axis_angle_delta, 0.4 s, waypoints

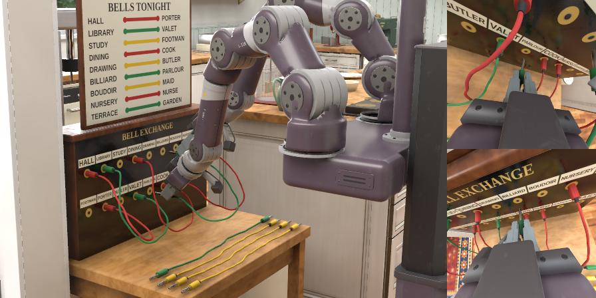R 569 -63 227, 71 10 -69, 0 -99 -14, 13. L 568 6 127, 70 -24 -67, 0 -94 35, 13. Base. Camera -532 1380 646, 55 -81 -22, -83 -56 1

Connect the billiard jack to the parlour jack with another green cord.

right position: 2.9 0.2 0.0; rotation: -0.11 -0.96 0.27 1.8; gripper: 0.0
left position: 3.0 -0.2 0.1; rotation: 0.07 -1.00 0.03 1.0; gripper: 0.0
base: 0.0 0.0 0.0
